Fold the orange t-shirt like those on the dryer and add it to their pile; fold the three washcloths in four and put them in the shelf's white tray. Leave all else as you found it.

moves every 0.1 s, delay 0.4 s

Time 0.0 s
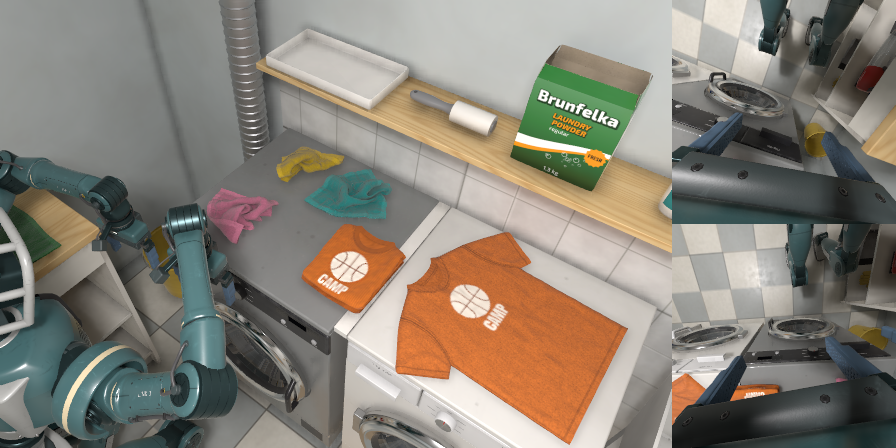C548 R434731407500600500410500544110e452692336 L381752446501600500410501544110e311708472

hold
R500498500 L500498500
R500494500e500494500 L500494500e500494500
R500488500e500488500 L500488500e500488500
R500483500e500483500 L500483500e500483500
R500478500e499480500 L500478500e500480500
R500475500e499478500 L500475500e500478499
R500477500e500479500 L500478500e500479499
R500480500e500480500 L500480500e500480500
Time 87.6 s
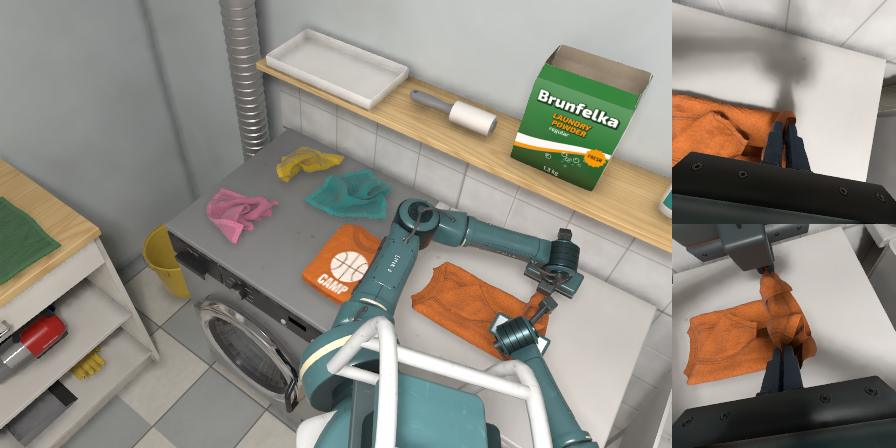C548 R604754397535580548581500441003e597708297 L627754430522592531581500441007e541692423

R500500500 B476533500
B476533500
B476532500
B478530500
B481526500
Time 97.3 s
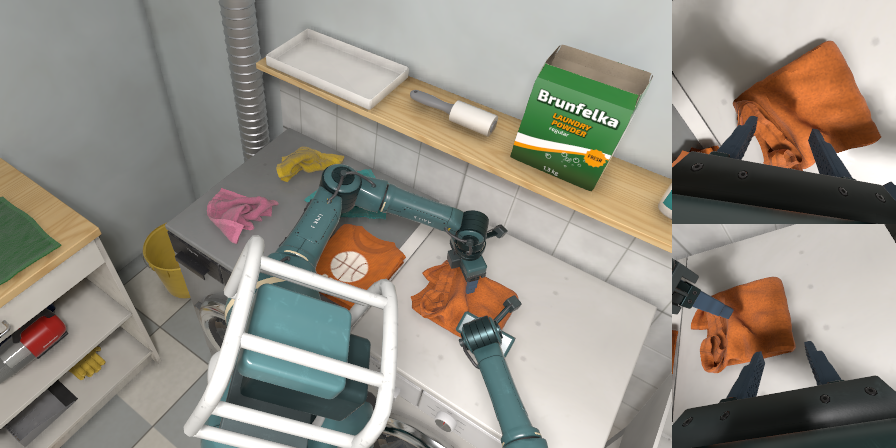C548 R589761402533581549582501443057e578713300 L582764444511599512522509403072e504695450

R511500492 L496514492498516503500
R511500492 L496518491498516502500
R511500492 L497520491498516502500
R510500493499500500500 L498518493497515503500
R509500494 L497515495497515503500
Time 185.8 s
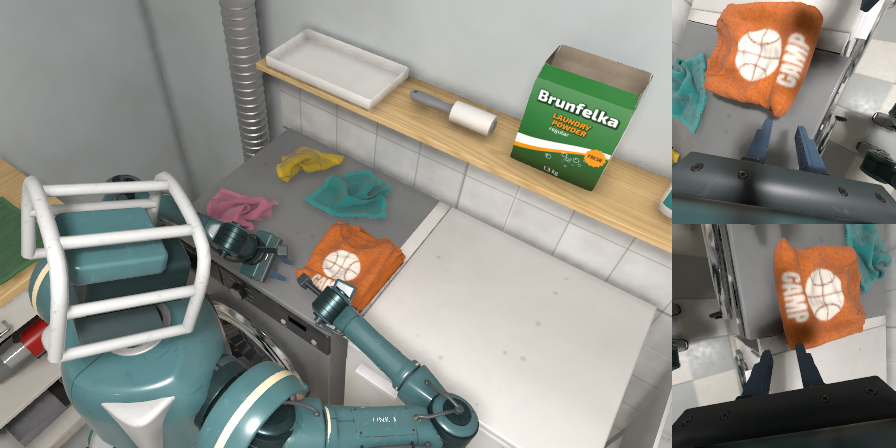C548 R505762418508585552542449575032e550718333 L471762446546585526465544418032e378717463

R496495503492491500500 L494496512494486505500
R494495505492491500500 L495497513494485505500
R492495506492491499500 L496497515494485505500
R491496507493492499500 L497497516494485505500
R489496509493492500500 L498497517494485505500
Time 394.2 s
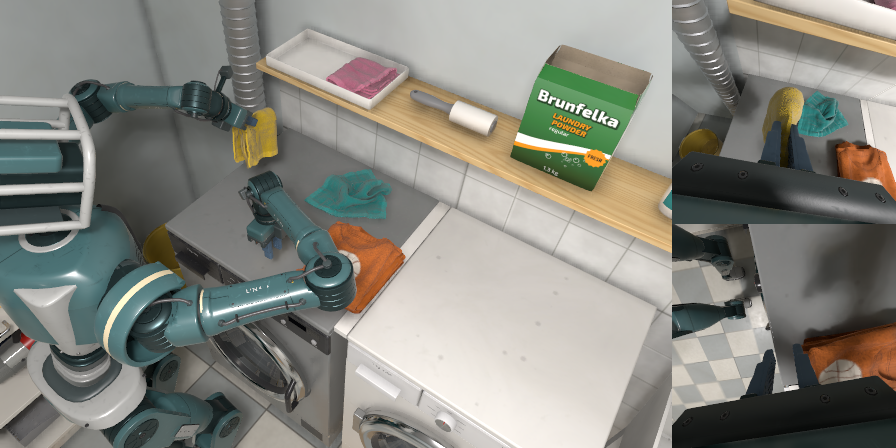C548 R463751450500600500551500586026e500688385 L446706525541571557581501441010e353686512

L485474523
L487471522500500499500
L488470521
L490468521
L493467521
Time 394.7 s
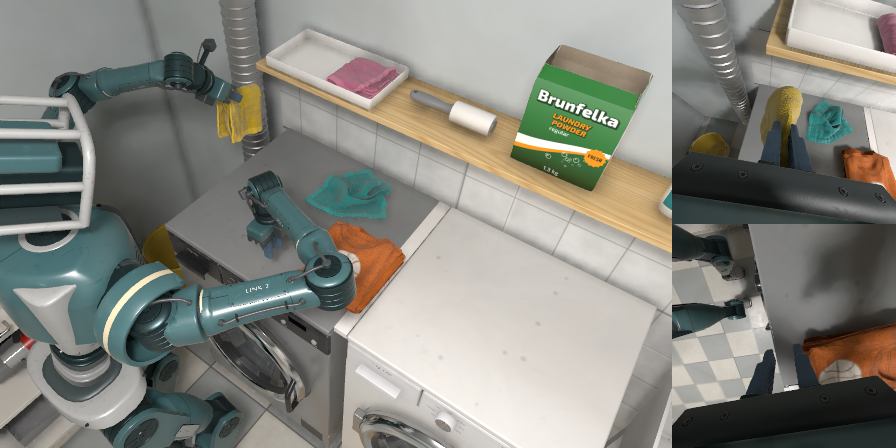C548 R463751450500600500552500586026e500688385 L436695536541571557581500441010e343681513

L497467521
L501468522
L508472524
L515477526
L518483527
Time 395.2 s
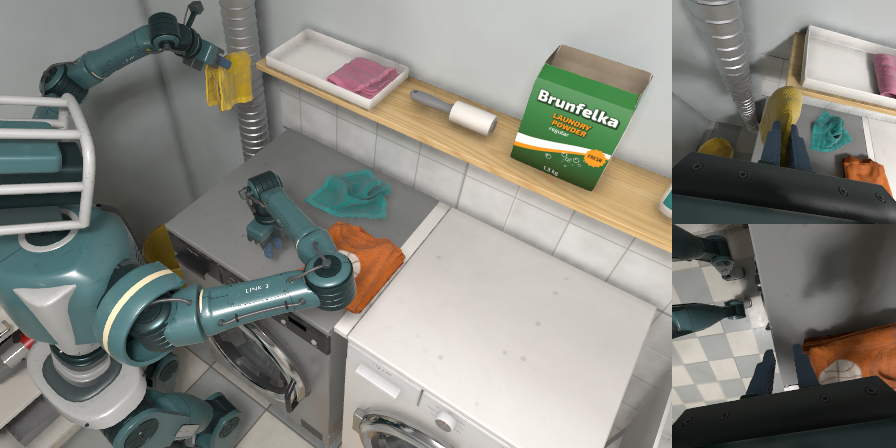C548 R463751450501600500552500586026e500688385 L430678548542571557581500441010e341675512

L518488526
L515492520
L510496513
L505498507
hold
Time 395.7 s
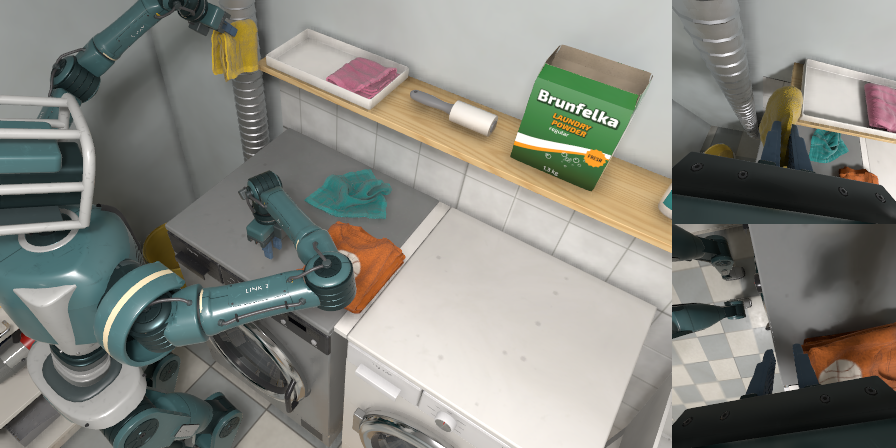C548 R463751450501600500551500586026e500688385 L433665560542571557581499441010e354667506

L500500500
hold
hold
hold
hold
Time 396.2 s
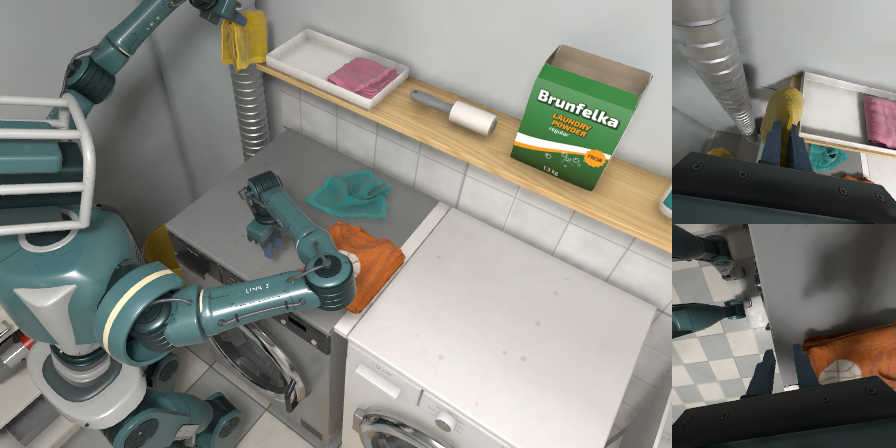C548 R463751450501600500551500586026e500688385 L439662568542571557581500441010e364663500

hold
hold
hold
L499500501
L497500501 B500500498
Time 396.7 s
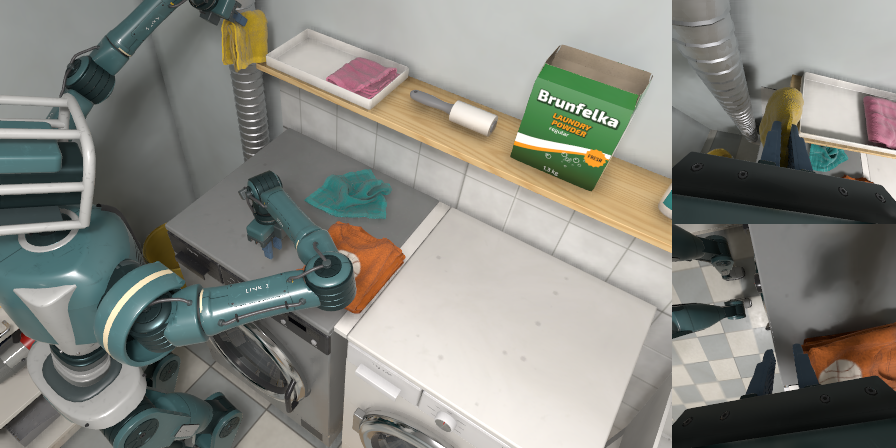C548 R463751450500600500551500586026e500688385 L439662568542571557581500441010e364664501

L495500501500500500500 B500500496
L494500502500499500500 B500500495
L494500503 B500500495
L492500503500499500500 B500500494
L490500504500499500500 B500499492
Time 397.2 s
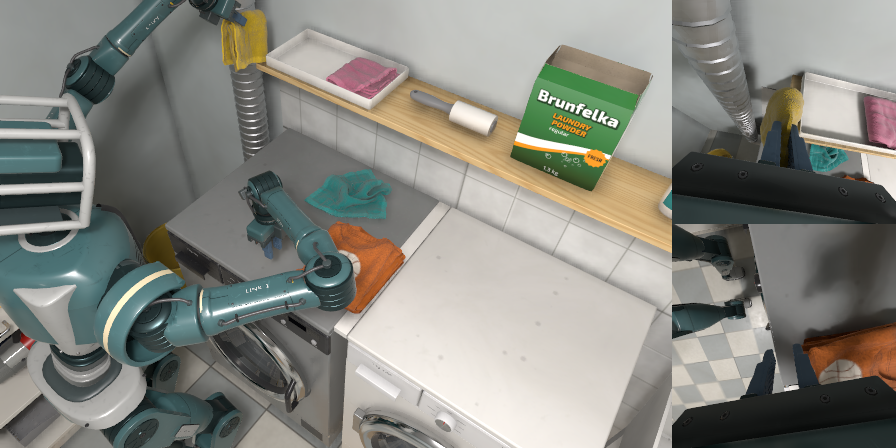C548 R464751449500600500552500586026e500688384 L438662568542571557581500441010e363664501

L488500504500499500500 B500499491
L487500504500498500500 B500500490
L486500505500498500500 B501500489
L484500507500498500500 B501499487
L483500507500498500500 B500499486
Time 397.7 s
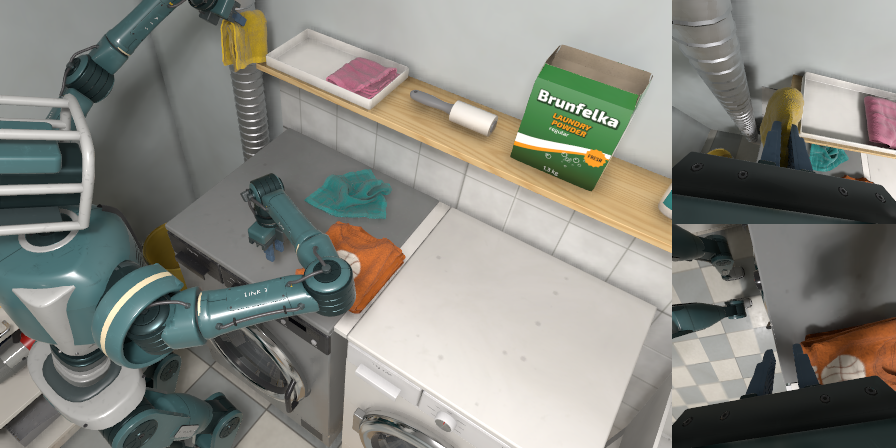C548 R465751448500600500553500585026e500688381 L438663568541571557581500441010e362664503

L482500506500497500500 B500500486
L480499506500497500500 B500500485
L479500508500497500500 B500499484
L478500508500497500500 B500499482
L478500508500497500500 B501499482
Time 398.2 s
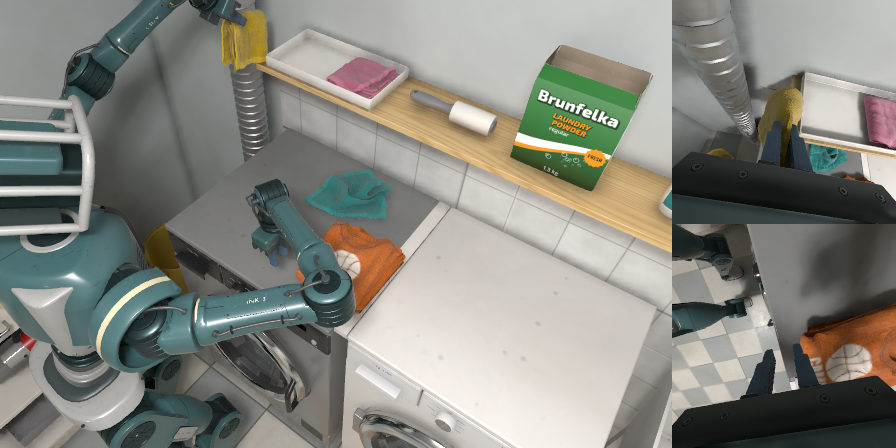C548 R468751443500600500557500582026e500688376 L439663568542571557581500441010e361665507

L476500509500497500500 B501499481
L475500510500496500500 B500499480
L474500509500496500500 B500500479
L473499508500496500500 B500500479
L472500510500496500500 B500499479
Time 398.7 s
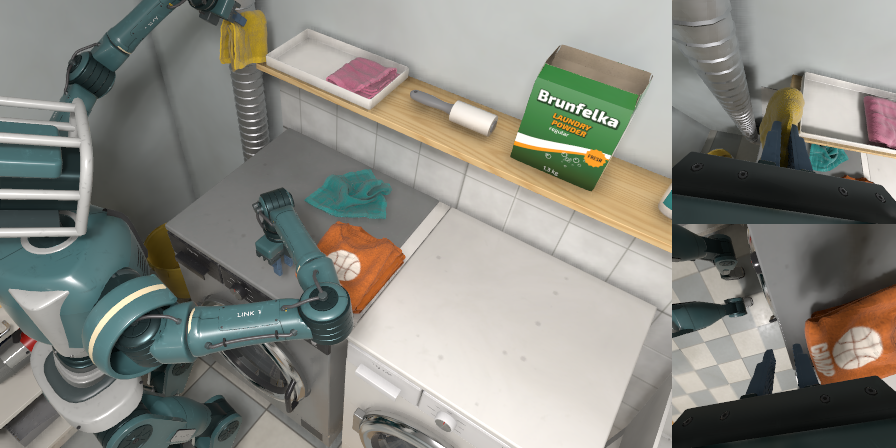C548 R471751436500600500562500578026e499688367 L438662568542571557581500441010e360667511

L472500511500496500500 B501499478
L471499510500496500500 B501499477
L471500511499496500500 B500499476
L470501511499495500500 B500499476
L469500510500495500500 B500499476
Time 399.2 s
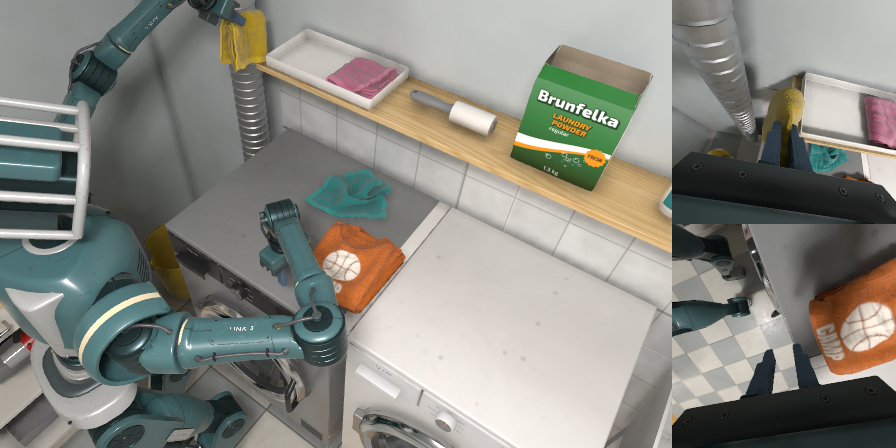C548 R474751429500600500568500573026e497688357 L438663568542571557581500441010e359669515

L469500511500496500500 B501499476
L469500511500496500500 B501499476
L469500511500495500500 B500499476
L469500511500495501500 B500499475
L469499511500496500500 B500499475
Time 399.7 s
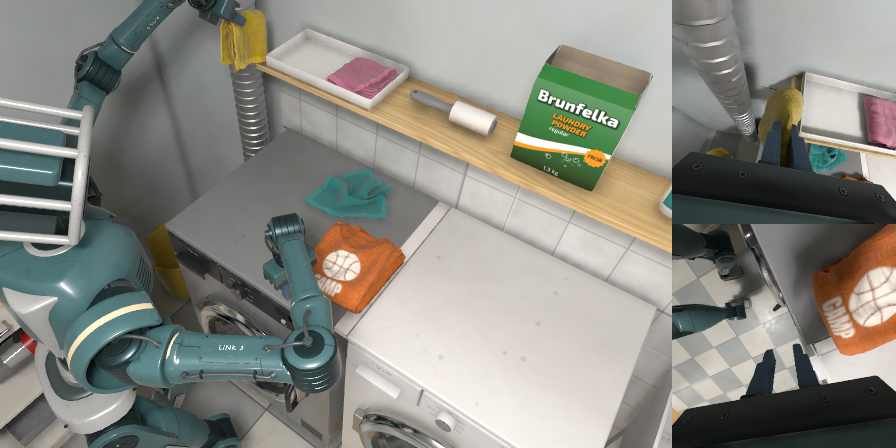C548 R478751419500600500575500566026e493688346 L438662568542571557581499442010e360671519

L469500511500496500500 B501499475
L468501512500495500500 B501499475
L469500511500495500500 B501499475
L470500511500495500500 B500499476
L470500511500495500500 B500499476
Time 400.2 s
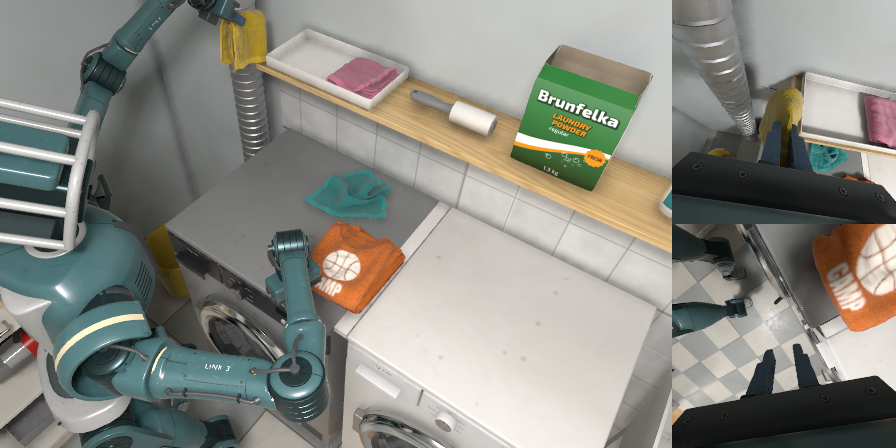C548 R480751409500600500581500559026e489688335 L438662568542571557581499441010e362674522

L469500511500496500500 B500499476
L470499510500496500500 B500499477
L471499510500496500500 B501499477
L472500510500496501500 B501499477
L473501510500496501500 B500499478
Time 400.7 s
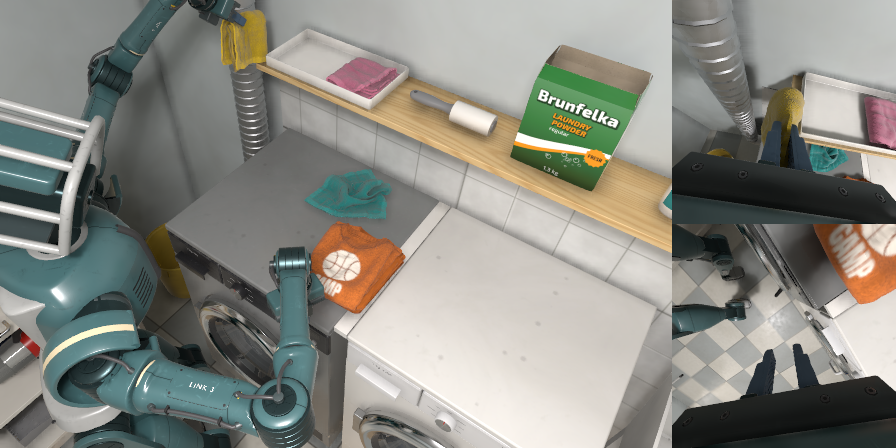C548 R482751398500600500586500551026e484688324 L438663568542571557581499442010e364677524

L473500510500496500500 B500500479
L473499509500496500500 B500500480
L475500510500496500500 B501499480
L477500509500496500500 B501499480
L478500507500497500500 B500499481
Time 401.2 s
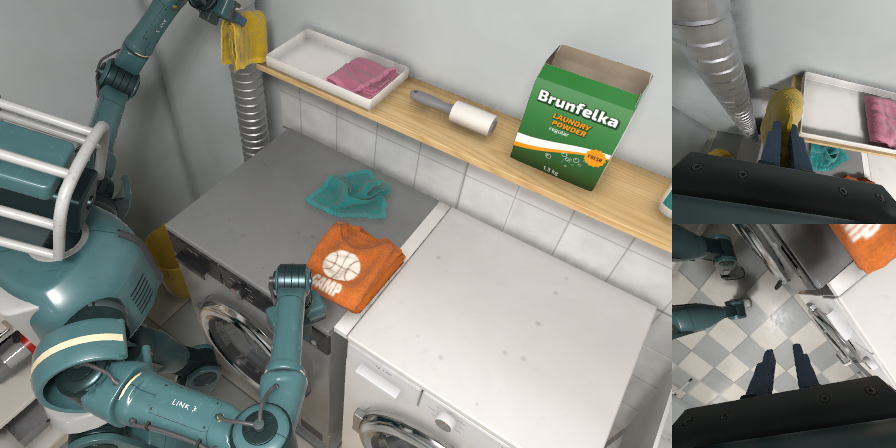C548 R483751388500600500590500544026e478688314 L439663568541571557581500441010e367680525

L478500508500497500500 B500499483
L478500508500497500500 B500499484
L481500507500497500500 B500500484
L482500507500497500500 B500500485
L482500507500498500500 B500499486
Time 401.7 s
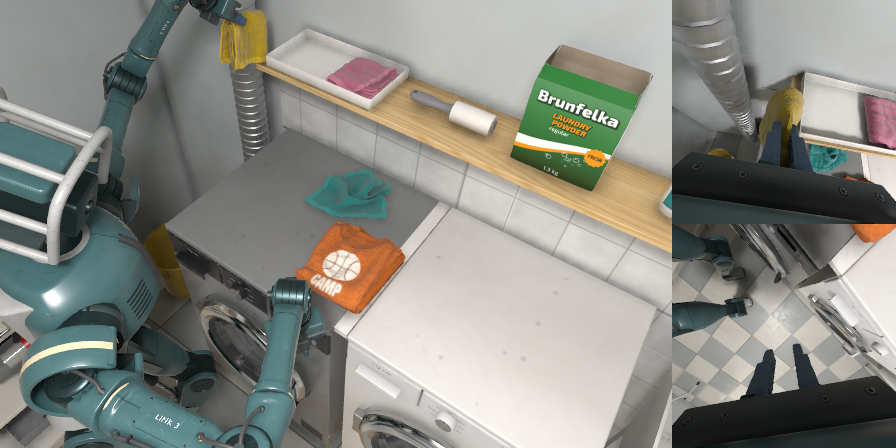C548 R482751380500600500593500537026e472688306 L439662568542571557581500441010e371683526

L484500506500498500500 B501499488
L486499505500498500500 B501500489
L488500505500498500500 B500500489
L488500505500498500500 B500500490
L489499503 B500499492
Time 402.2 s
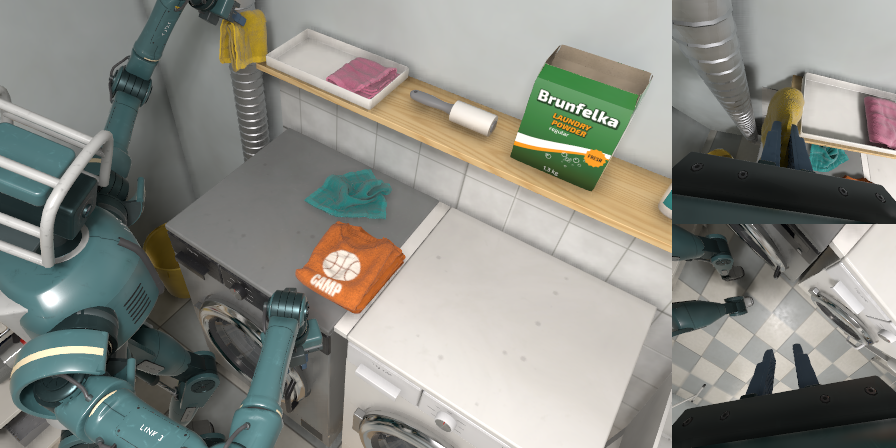C548 R481751373500600500595500531026e467688300 L438663568542571557581500441010e374685526

L492500503500499500500 B500499493
L494501503 B500500494
L494500502 B500500495
L495500502500500500500
B500500498
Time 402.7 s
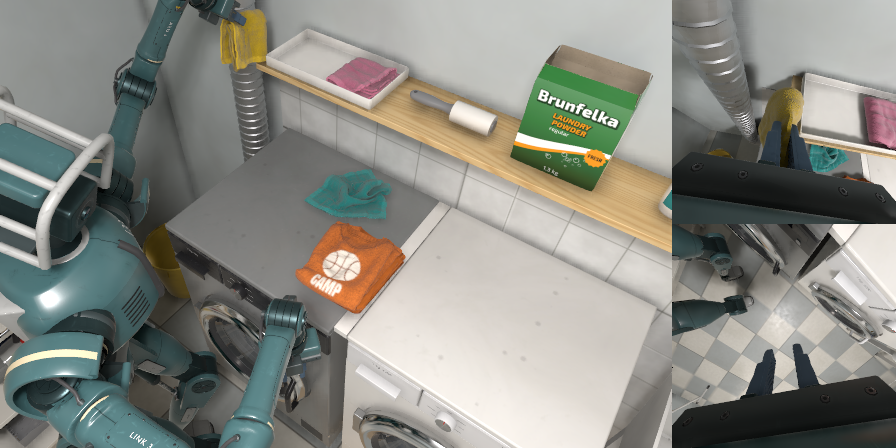C548 R481751369500600500596500527026e463688297 L438662568542571557581500441010e376686526

L499500500500500500500
hold
hold
hold
hold
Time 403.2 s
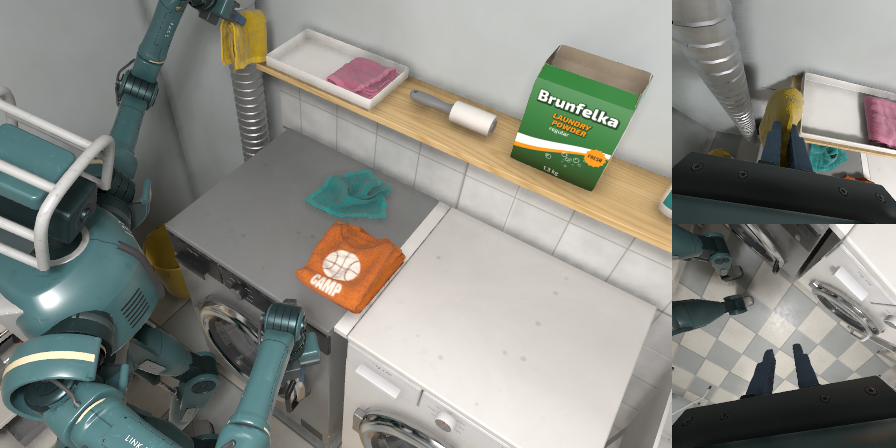C548 R481751367500600500597500526026e462688295 L439662568542571557581500441010e377687526

L500500500
hold
hold
hold
hold
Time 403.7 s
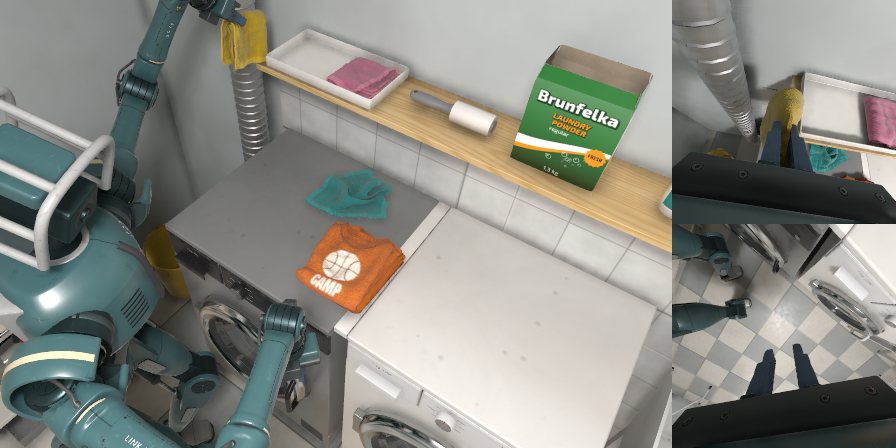C548 R481751367500600500597500526026e462688295 L439662568542571557581500441010e377687526

hold
hold
hold
hold
hold
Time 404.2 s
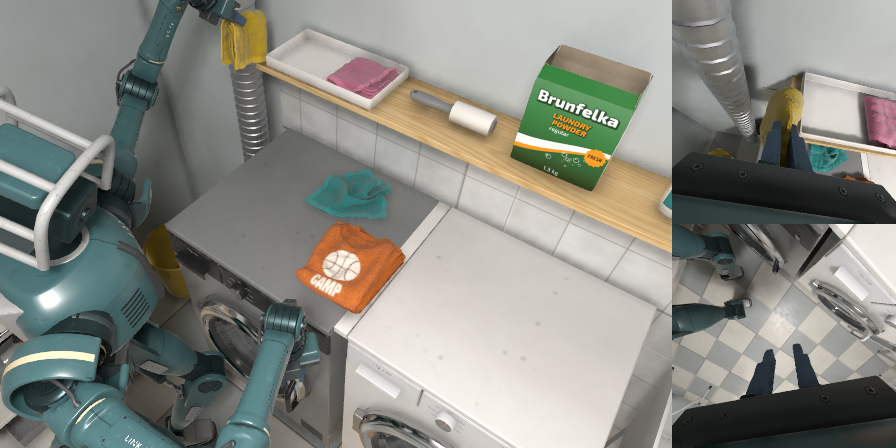C548 R481751367500600500597500526026e462688295 L439663568542571557581500441010e377687526

hold
hold
L502499503
L505499507
L509499511
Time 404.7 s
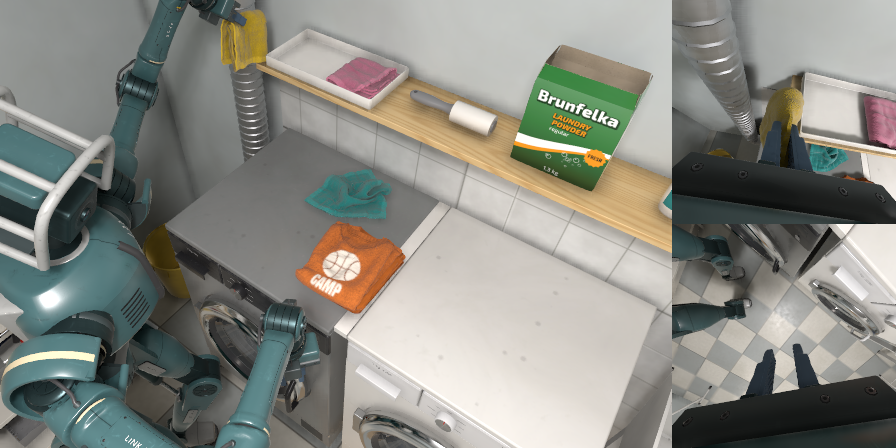C548 R481751367500600500597500526026e462688295 L439663568542571557581500441010e377687526

L512499515
L514499518
L515499520
L516499520
L516499520501500500500
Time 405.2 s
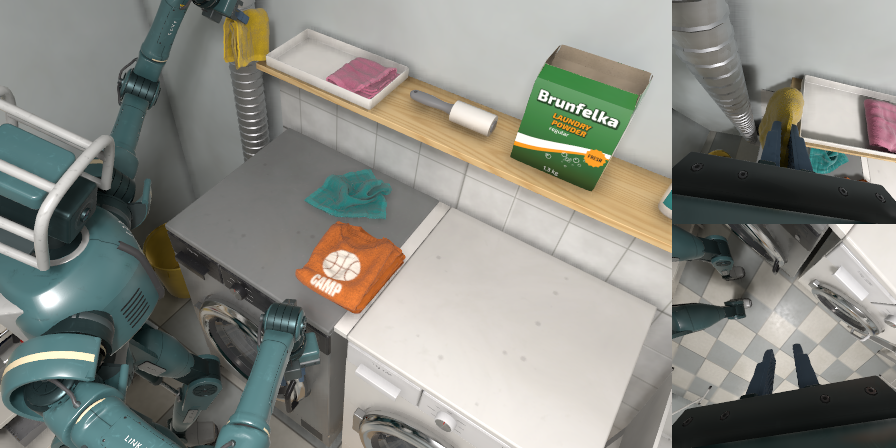C548 R481751367500600500597500526026e462688295 L441662571542571557581500441010e379686526

L516499519
L518500517
L520501514
L522502508
L521503499502500502500
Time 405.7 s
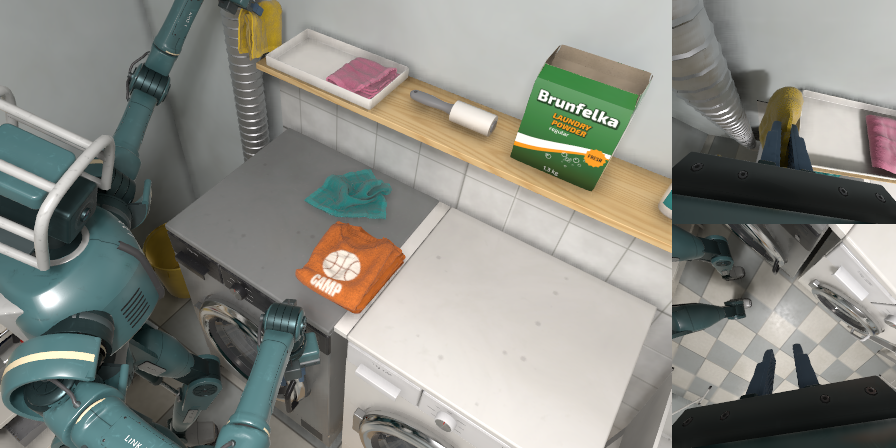C548 R481751367500600500597500526026e462688295 L449662581541571557581500441010e387682525

L520506491504500504500
L520507487504500504500
L519509487503501504500
L518509487502501504500
L515508489502500503500
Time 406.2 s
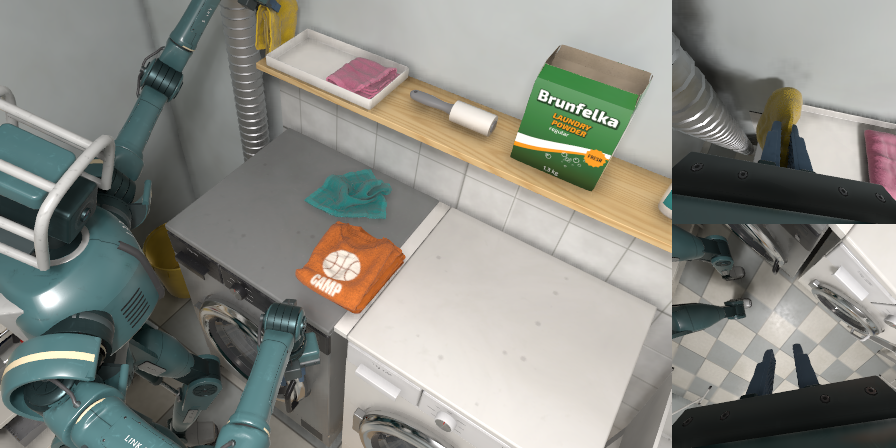C548 R481751367500600499597500526026e462688295 L460663587540571558581502441010e396677522

L512505491502500502500
L508504494
L504502497500501501500
hold
hold
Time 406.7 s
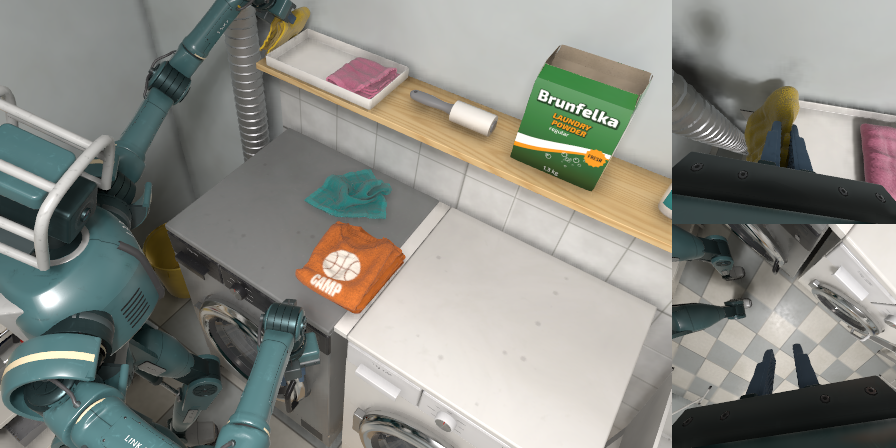C548 R481751367500600499597500526026e462688295 L469667580535570562581511442010e400679521

L501501498501500501500
L503503496501500502500
L506505494502500503500
L508507492503500503500
L509508490503500504500
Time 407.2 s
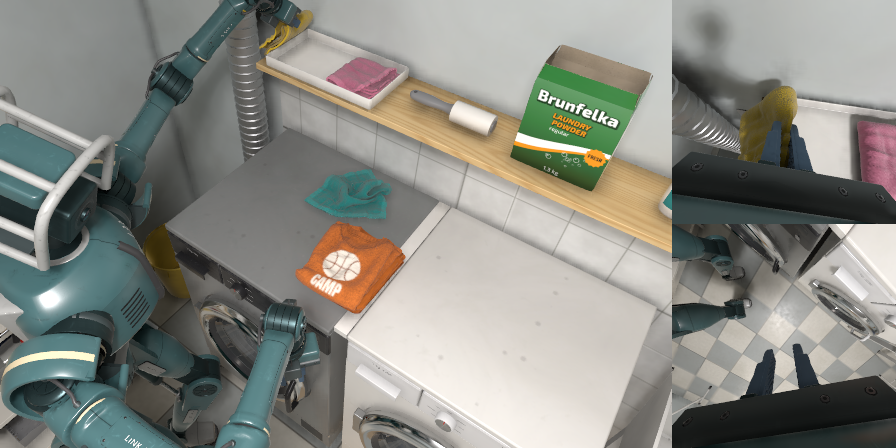C548 R481751367500600500597500526026e462688295 L472669579535570562580512441010e401679521

L509509489503500505500
L511509489503500505500
L512509489503500504500
L512508490503500504500
L511508491504500505497
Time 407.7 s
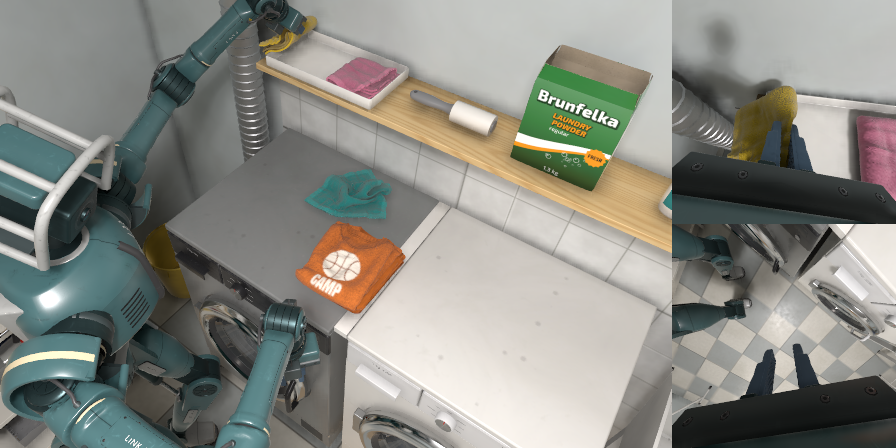C548 R481751367500600500597500526026e462688295 L474671576532569564580517442010e402680521

L511508491504500505500
L512508490504500505500
L512508490503500505500
L512508490503500505500
L511507492504500505500
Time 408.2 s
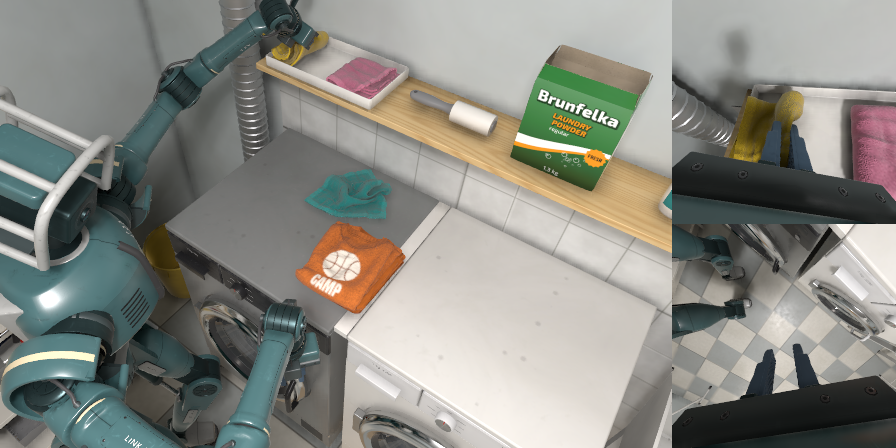C548 R481751367500600500597500526026e462688295 L481676570525568569578528444010e406681520

L511505492504500505500
L508504494
L505503496501500502500
L502502499
hold
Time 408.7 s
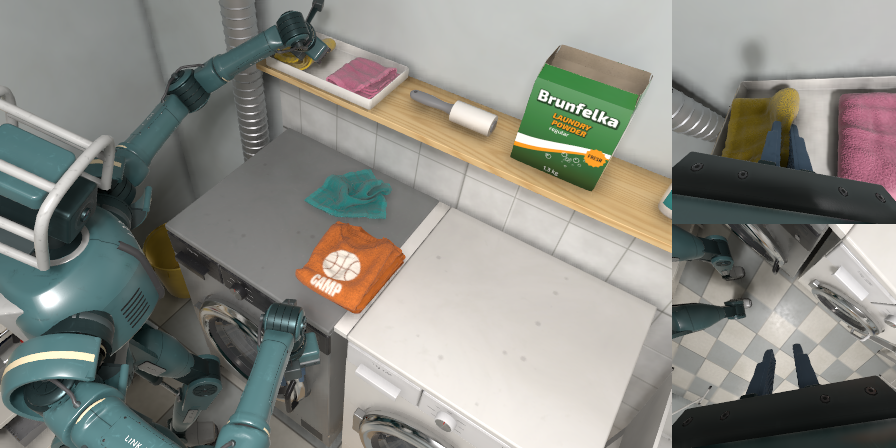C548 R481751367500600499597500526026e462688295 L487680564519565573575539446010e412681517

hold
hold
L501500499
L503500499
L506501499501500501500
